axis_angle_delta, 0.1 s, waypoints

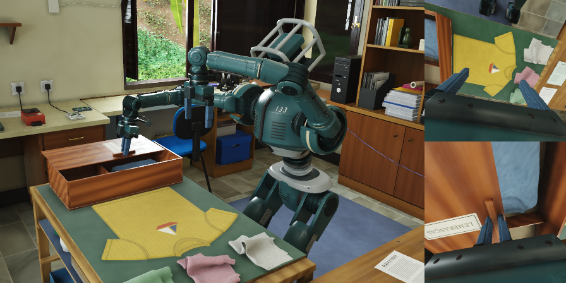R 540 -418 137, 19 0 -98, 1 100 0, 14. L 474 28 380, 0 0 -100, 0 100 0, 110. Base. Camera 1235 1148 764, -56 -76 -32, -81 58 3

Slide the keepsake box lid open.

right position: -0.1 -1.1 0.1; rotation: 0.43 -0.74 0.52 0.7; gripper: 0.8
left position: -0.1 0.0 0.0
base: 0.0 0.0 0.0
